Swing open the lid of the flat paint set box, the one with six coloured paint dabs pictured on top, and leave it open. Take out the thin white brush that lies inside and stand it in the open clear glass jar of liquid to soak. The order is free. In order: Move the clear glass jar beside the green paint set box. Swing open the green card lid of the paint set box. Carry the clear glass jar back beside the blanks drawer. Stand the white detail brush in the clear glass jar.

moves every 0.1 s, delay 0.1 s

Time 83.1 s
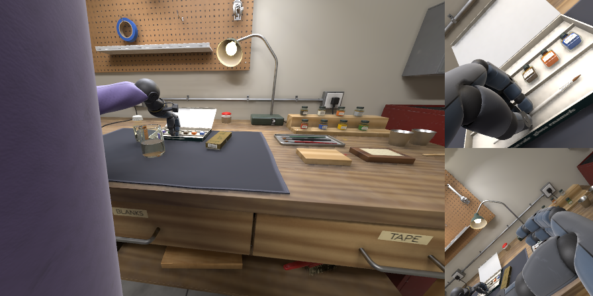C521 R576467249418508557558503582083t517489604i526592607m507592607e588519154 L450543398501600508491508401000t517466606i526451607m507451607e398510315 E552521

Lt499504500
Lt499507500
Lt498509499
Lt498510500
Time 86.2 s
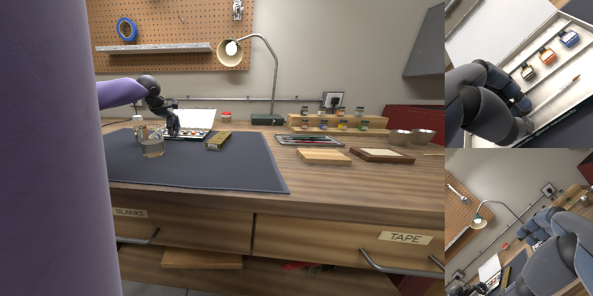C521 R576467248418508557558503582083t517489604i526592607m507592607e588519154 L450543397500600499490499401007t517471606i526448607m507448607e399507317 E552521

hold
Lt500498500i500503500m500503500
Lt500496500i500506499m500506499
Lt500495500i500508499m500508499
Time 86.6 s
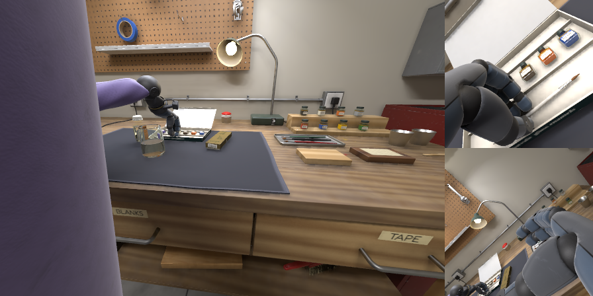C521 R576467248418508557558503582083t517489604i526592607m507592607e588519154 L450543397500600499490499401005t517470606i526450607m507450607e399507317 E552521

Lt500498500i500507499m500507499
Lt499500500i500501500m500501500
Lt499501499i500495500m500495500
Lt499501499i500492500m500492500
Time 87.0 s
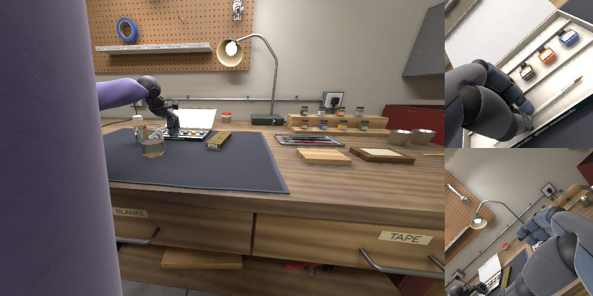C521 R576467249418508557558503582083t517489604i526592607m507592607e588519154 L450543397500600499490499401000t517468606i526455606m507455606e399507317 E552521

Lt499502498i500492499m500492499
Lt499502499i500497500m500497500
Lt500501500i500501501m500501501
Lt500500501i500504501m500504501
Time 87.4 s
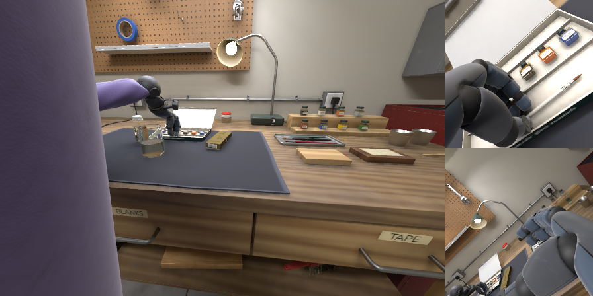C521 R576467248418508557558503582083t517489604i526592607m507592607e588519154 L450544397500600499490499401006t516470604i526448606m507448606e399507317 E552521

Lt501499501i500506501m500506501
Li500506501m500506501
L499497498i500505500m500505500
L499495498i500502499m500502499
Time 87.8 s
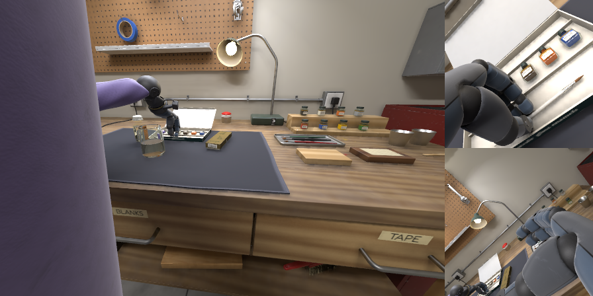C521 R576467248418508557558503582083t517489604i526592607m507592607e588519154 L450543397500600499490499401000t517469605i526454607m507454607e399507317 E552521

L500493499i500497499m500497499
L500490499e499493503
L500489499i500496500m500496500
L500489498
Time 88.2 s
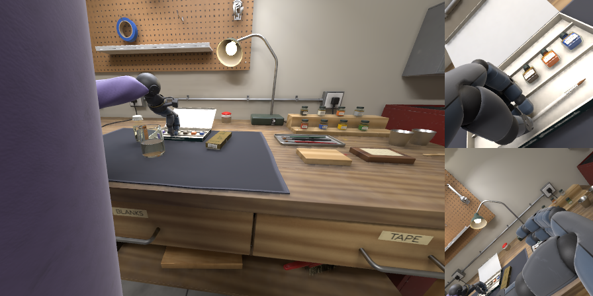C521 R576467248418508557558503582083t517489604i526592607m507592607e588519154 L450540397500600499490499401001t517469605i526452606m507452606e398505317 E552521

L500492499
L499496499
hold
hold
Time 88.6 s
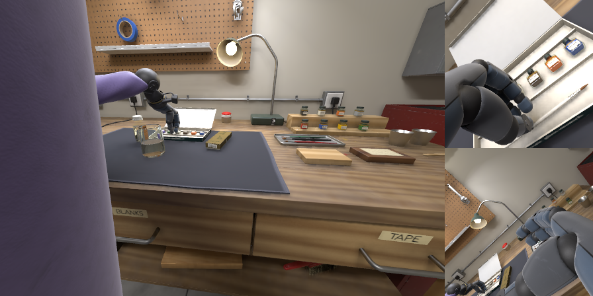C521 R575467249418508557558503582083t517489604i526592607m507592607e588519154 L450539397500600499490499401003t517469605i526451606m507451606e398505318 E552521

L500503497503500500500t500503500i500497500m500497500
L499506495505499499500
L499507496
L500506498501500500500
